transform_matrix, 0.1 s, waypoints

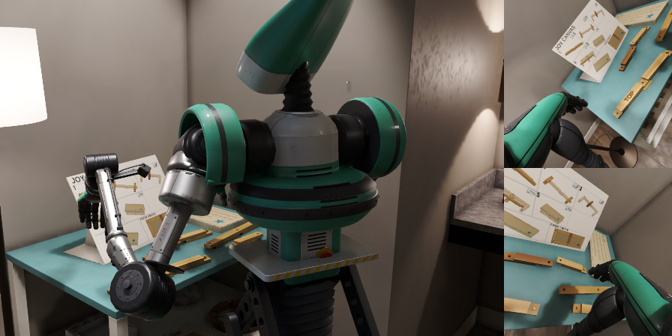R 517 -16 203, 0 0 -100, 100 0 0, 96, tips 15 -12 123, 21 106 124, 4 106 125, -13 107 122, -28 104 102. L 305 376 221, 0 0 -100, -100 0 0, 96, tips 15 12 123, 21 -106 124, 4 -106 125, -13 -107 122, -28 -104 102. Base. Camera -935 573 676, 87 -43 -23, -44 -90 1
right matrix: 0.000 1.000 -0.001 0.517 1.000 0.000 0.000 -0.016 0.000 -0.001 -1.000 0.203; gripper: 0.096; thumb: 0.015 -0.012 0.123; index: 0.021 0.106 0.124; middle: 0.004 0.106 0.125; ring: -0.013 0.107 0.122; little: -0.028 0.104 0.102
left matrix: 0.000 -1.000 0.000 0.305 -1.000 0.000 -0.001 0.376 0.001 0.000 -1.000 0.221; gripper: 0.096; thumb: 0.015 0.012 0.123; index: 0.021 -0.106 0.124; middle: 0.004 -0.106 0.125; ring: -0.013 -0.107 0.122; little: -0.028 -0.104 0.102
base: 0.000 0.000 0.000

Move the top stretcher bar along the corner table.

right matrix: 0.000 1.000 -0.001 0.517 1.000 0.000 0.000 -0.016 0.000 -0.001 -1.000 0.204
left matrix: -0.001 -1.000 0.000 0.309 -1.000 0.001 -0.001 0.371 0.001 0.000 -1.000 0.216; gripper: 0.094; thumb: 0.015 0.006 0.124; index: 0.021 -0.100 0.125; middle: 0.004 -0.100 0.125; ring: -0.013 -0.101 0.122; little: -0.028 -0.100 0.104
